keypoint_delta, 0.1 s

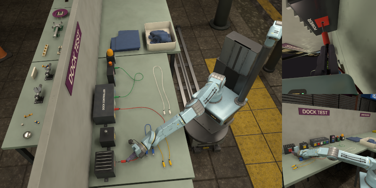R -131 1251 521, -75 13 -65, 10 99 8, 5. Base. Camera 1297, -4 77 63, 100 5 0

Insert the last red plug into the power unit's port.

R497501495502505499501496499
